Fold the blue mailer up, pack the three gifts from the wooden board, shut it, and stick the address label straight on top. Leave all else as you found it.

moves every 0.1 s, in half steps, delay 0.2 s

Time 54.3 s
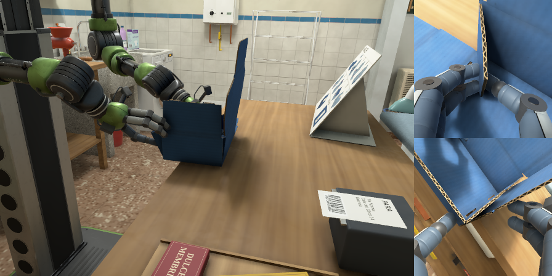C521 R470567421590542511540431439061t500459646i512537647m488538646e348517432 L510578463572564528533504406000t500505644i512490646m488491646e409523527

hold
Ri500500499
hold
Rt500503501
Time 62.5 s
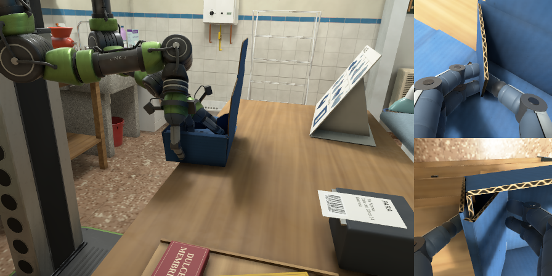C521 R486575422514598512518485597043t500475643i512535646m488534647e396522422 L511578463572564527533503406000t500505644i512490646m488491646e409523527

R459490505506560479500t500499500i500498500
R465502512514568477500m500498500
R473508513520568478500i500499500
R484512513522562479500i500499500m500497500
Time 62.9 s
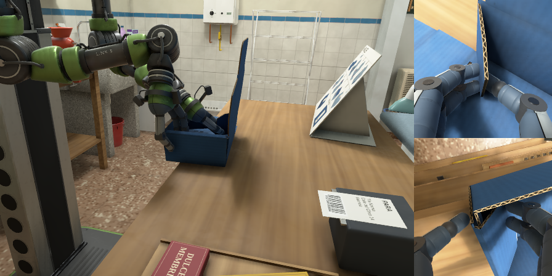C521 R479571421525597507538483591043t500475643i512535646m488535647e388523421 L511578463572564527533503406000t500505644i512490646m488491646e409523527

R495512513523556481500i500497500
R504512512524554484500m500496500
R512510513529554488500
R514508512531552493500m500495499
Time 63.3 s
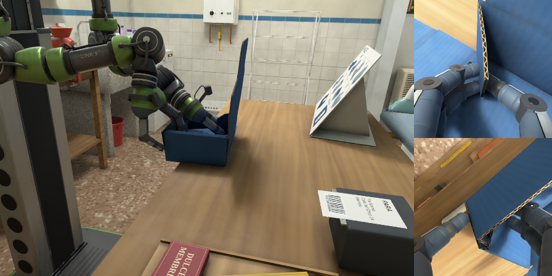C521 R475572424541591506566466567043t500474643i512533646m488536647e380523420 L511578463572564527533503406000t500505644i512490646m488491646e409523527

R520506510530546495500t500501500
R517506507522532498500
R514504502513518499500
Rt500502500
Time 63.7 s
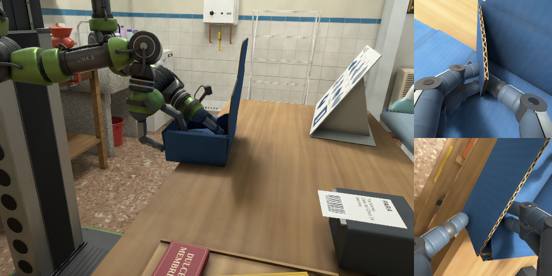C521 R477573426549587507580453537042t500473643i512531646m488533646e379523420 L511578463572564527533503406000t500505644i512490646m488491646e409523527

hold
Rt500503500m500499501
Rt500500501
Rt500497502i500496500m500500501
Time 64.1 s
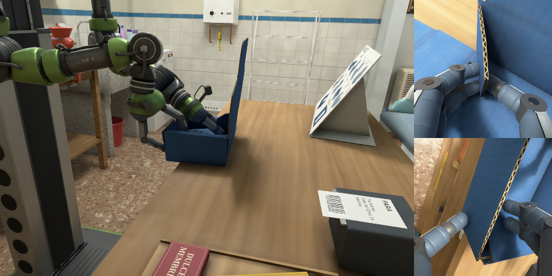C521 R477573427550586508582450528042t500473644i512531646m488532646e379523420 L511578463572564527533503406000t500505644i512490646m488492646e409523527

hold
Rt500498501i500496500
Rt500499500i500496500
Ri500496500
Ri500496501
Rt500505499i500498500m500495499
Rt500515496i500491497m500488497
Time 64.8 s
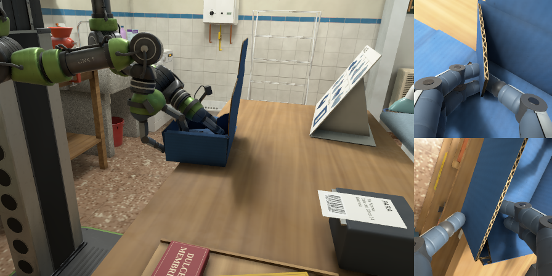C521 R478573427550586508582450528042t500469645i512525646m488533647e379523420 L511578463572564527533503406000t500505644i512490646m488492646e409523527

Rt500524492i500485494m500480495
Rt500524491i500485494m500479494
R506500500497492501500t500520492i500487496m500479494
R506500500492482503500t500511497i500492499m500484496
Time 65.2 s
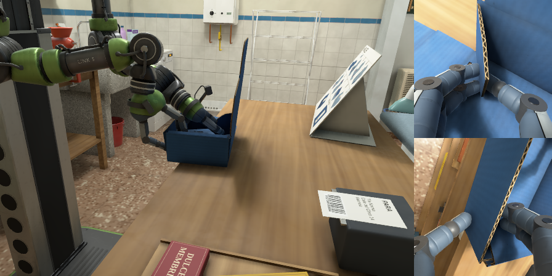C521 R478573427550586508582450528020t500482642i512514643m488525645e379523420 L511578463572564527533503406000t500505644i512490646m488492646e409523527

R506498502491480505500t500506500i500495500m500492499
Rt500502502i500498501m500497501
Rt500499501i500499500m500502501
Rt500498501i500501500m500504501
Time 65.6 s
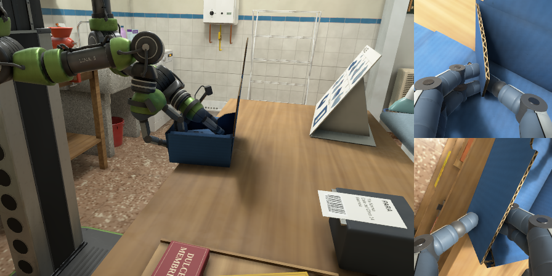C521 R477573427547588509580453536011t500486642i512511644m488516644e380523420 L511578463572564527533503406000t500505644i512490646m488492646e409523527

Rt500496502i500501500m500506502
Rt500495502i500503501m500505502
Rt500498501i500501501m500501501
Ri500502501
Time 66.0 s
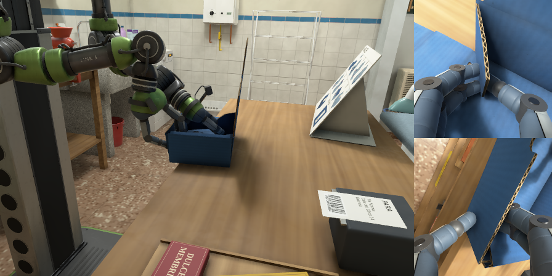C521 R478572427547588509580453537018t500482644i512513644m488521646e381523420 L511578463572564527533503406000t500505644i512490646m488492646e409523527

Rt500501500
Rt500499500i500503501m500499500
Rt500495500i500508501m500502500
Rt500493501i500510501m500503500
Rt500494501i500509501m500503500
Ri500505500m500502500
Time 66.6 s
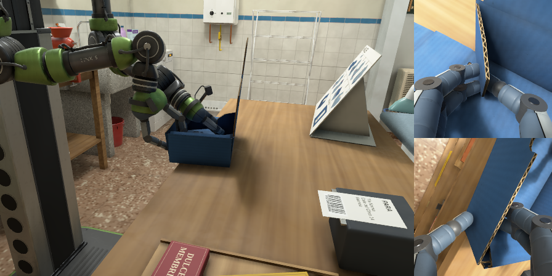C521 R478572427547588509580453538026t500478645i512519646m488524646e381523420 L511578463572564527533503406000t500505644i512490646m488492646e409523527

Rt500498500m500502500
Rm500501500
hold
hold
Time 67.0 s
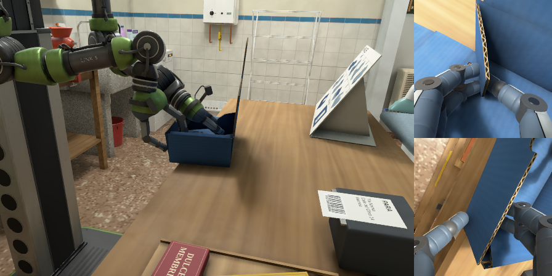C521 R478573427547588509580453538036t500473646i512526646m488527647e381523420 L511578463572564527533503406000t500505644i512490646m488492646e409523527

R503490497508502497500m500499500 L500534511497500512500
R502478494513504495500 L500534511495498517500
R502474494517504494500 L502534512494498521500
R505480498515504495500m500498500 L502534512495500522500
